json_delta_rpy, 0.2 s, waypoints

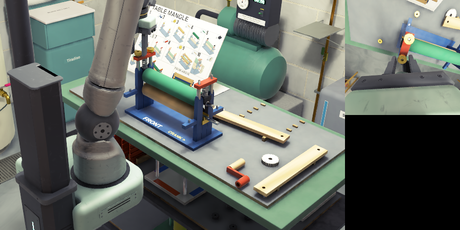R 392 239 242, 1 0 -100, 37 -93 0, 34. Base. Camera -645 -963 904, 62 61 -50, 71 -70 2

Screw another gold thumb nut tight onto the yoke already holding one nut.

{"arm": {"position": {"x": -0.4, "y": 0.5, "z": -0.1}, "rotation": {"roll": -0.3, "pitch": 0.1, "yaw": 51.4}}, "base": {"forward": 0.0, "left": -0.4, "turn_left": 0.0}}
